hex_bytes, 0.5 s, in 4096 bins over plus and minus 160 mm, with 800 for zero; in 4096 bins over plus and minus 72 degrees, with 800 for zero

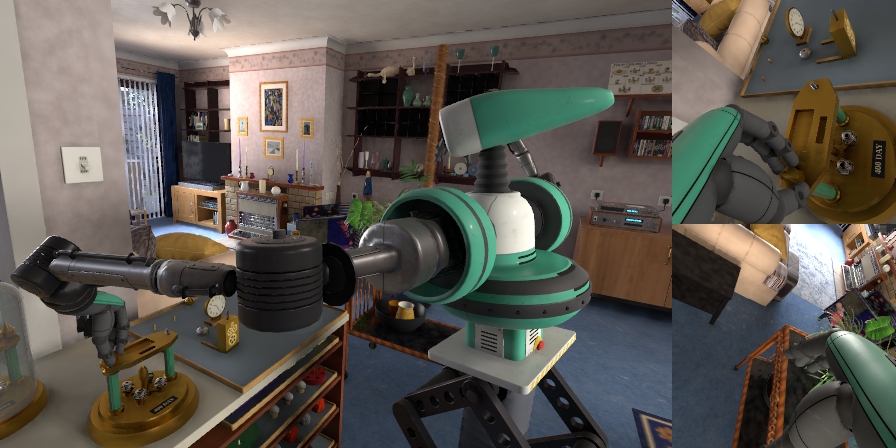R 399 50 1276, 1 100 0, -67 0 74, 96, tips 15 -12 123, 21 106 124, 4 106 125, -13 107 122, -28 104 102. L -375 372 572, 0 100 0, 14 0 -99, 17, tips 22 -30 124, 24 -62 125, 6 -62 124, -10 -41 57, -22 -41 52. Base. Camera 1332, 1 22 97, 100 -4 0

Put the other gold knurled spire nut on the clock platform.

8008008008008008000008008008008008008008008008008008008008008008007FB7FF7EF800800800A9A7B98638108017A180E80D7A980D80380C83680681C831800800800
